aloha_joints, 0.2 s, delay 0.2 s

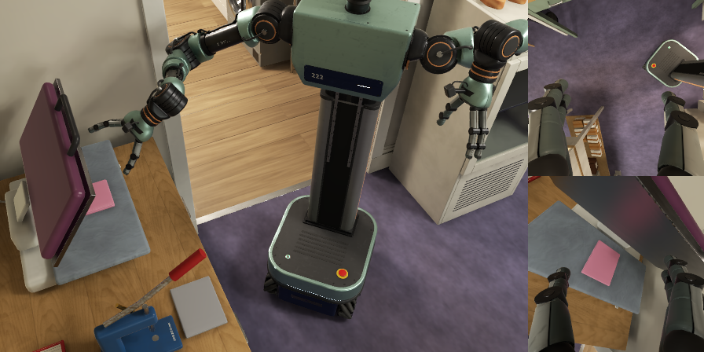R joints 1 61 119 13 -91 116, 500 -563 296, 45 -65 -61, -30 -75 59, 126, tips 0 -75 146, 12 74 147, -12 74 147. L joints 34 114 137 -58 84 -105, 328 323 487, 25 -6 -97, -82 -54 -18, 126, tips 0 75 145, 12 -74 147, -12 -74 147. Torso joints 741. Camera 1323 196 1301, -64 -23 -73, -35 94 1
[0.587, 1.985, 2.398, -1.007, 1.469, -1.829, 1.00, 0.000, 0.075, 0.145, 0.012, -0.074, 0.147, -0.012, -0.074, 0.147, 0.010, 1.068, 2.068, 0.223, -1.593, 2.025, 1.00, 0.000, -0.075, 0.146, 0.012, 0.074, 0.147, -0.012, 0.074, 0.147, 0.741]

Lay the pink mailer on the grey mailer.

[0.587, 1.987, 2.398, -1.006, 1.467, -1.829, 1.00, 0.000, 0.075, 0.145, 0.012, -0.074, 0.147, -0.012, -0.074, 0.147, -0.197, 1.097, 1.881, 0.213, -1.205, 2.546, 1.00, 0.000, -0.075, 0.145, 0.012, 0.074, 0.147, -0.012, 0.074, 0.147, 0.741]
